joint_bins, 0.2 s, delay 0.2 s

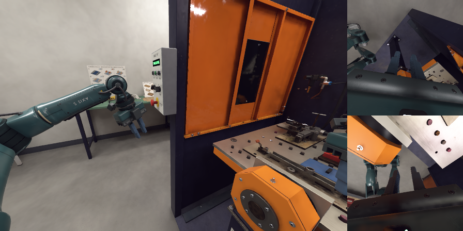R joints 120 49 -103 93 -64 107 35, 434 -265 180, -18 -3 -98, 17 -99 -1, 29. L joints 109 68 -85 99 -76 94 -69, 466 325 185, 22 -21 -95, 94 -21 26, 26. Torso joints 252. Base. Head 22 20. Camera 116 35 421, 87 35 -34, 37 -93 0

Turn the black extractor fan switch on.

128 128 128 128 128 127 128 66 130 128 122 119 144 119 173 60 129 128 128 128 128 128
